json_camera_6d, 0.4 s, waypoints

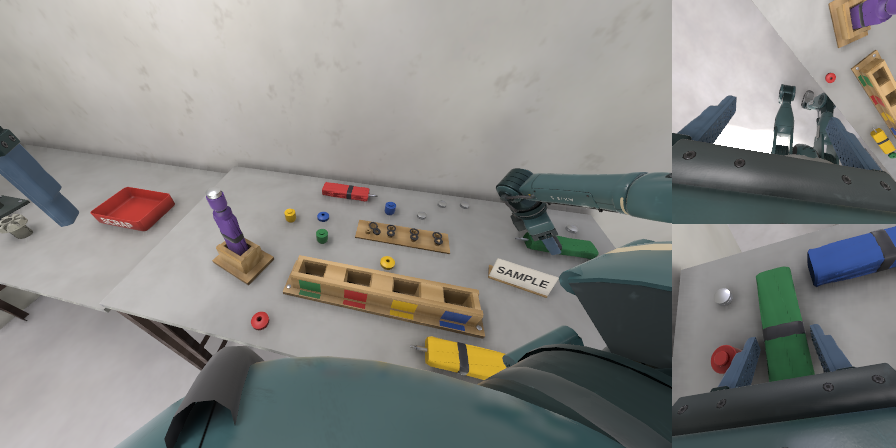R 555 41 632, 69 62 37, -24 68 -69, 62. L -316 3 214, 0 71 71, 93 -26 25, 110. Base. Head -21 45. Camera 503, 0 -71 -71
{"right": {"position": [0.555, 0.041, 0.632], "rotation": [0.683, -0.387, -0.620, -0.238, 0.684, -0.690], "gripper": 0.062}, "left": {"position": [-0.316, 0.003, 0.214], "rotation": [-0.361, -0.659, 0.660, 0.933, -0.256, 0.254], "gripper": 0.110}, "base": [0.000, 0.000, 0.000], "head": [-0.368, 0.786]}

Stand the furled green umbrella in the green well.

{"right": {"position": [0.556, 0.046, 0.637], "rotation": [0.688, -0.378, -0.620, -0.240, 0.688, -0.685], "gripper": 0.010}, "left": {"position": [-0.316, 0.003, 0.214], "rotation": [-0.361, -0.659, 0.660, 0.933, -0.256, 0.254], "gripper": 0.110}, "base": [0.000, 0.000, 0.000], "head": [-0.367, 0.786]}
